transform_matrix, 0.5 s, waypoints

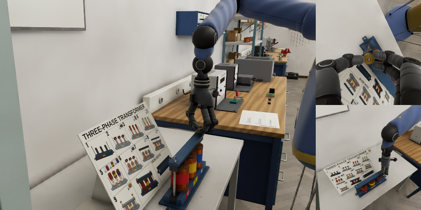R 532 -53 165, 0 0 -100, -90 44 0, 19, tips 0 -21 158, 15 19 159, -15 21 161. Base. Camera 64 910 551, 55 -79 -26, -82 -57 1
matrix: -0.437 -0.899 -0.003 0.532 -0.899 0.437 0.002 -0.053 0.000 0.004 -1.000 0.165; gripper: 0.019; thumb: 0.000 -0.021 0.158; index: 0.015 0.019 0.159; middle: -0.015 0.021 0.161
base: 0.000 0.000 0.000

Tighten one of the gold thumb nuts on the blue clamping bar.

matrix: -0.989 -0.151 -0.004 0.531 -0.151 0.989 -0.003 -0.051 0.005 -0.003 -1.000 0.164; gripper: 0.004; thumb: 0.000 -0.015 0.156; index: 0.015 0.013 0.156; middle: -0.015 0.012 0.157
